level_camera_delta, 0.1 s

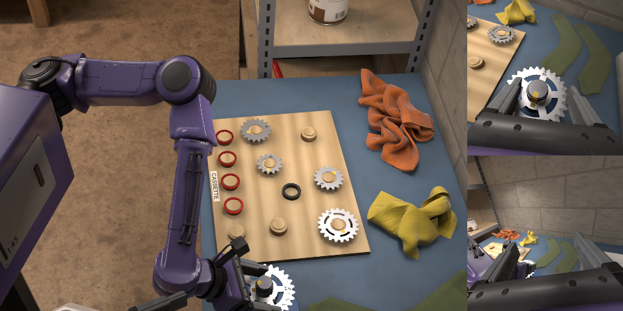R -59 855 401, 89 7 45, 46 -9 -88, 94. L 58 1088 586, 75 64 18, 24 0 -97, 78. Base. Camera 1210, 0 76 65, 100 0 0

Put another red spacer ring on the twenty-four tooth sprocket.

R500500500 L500467502500499500500 B500500500
